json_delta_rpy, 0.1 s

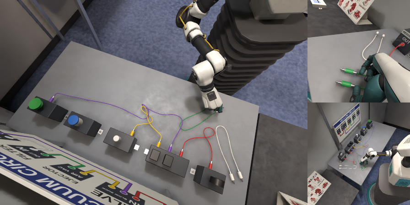R 332 -222 43, -9 33 -94, 96 29 1, 16, tips 17 25 106, 17 69 108, 7 44 74, -10 40 66, -22 39 60. Base. Camera 567 -541 718, -35 2 -94, 3 100 0

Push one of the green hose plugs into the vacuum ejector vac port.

{"arm": {"position": {"x": 2.7, "y": 3.1, "z": -0.5}, "rotation": {"roll": 0.0, "pitch": 0.0, "yaw": 3.9}}}
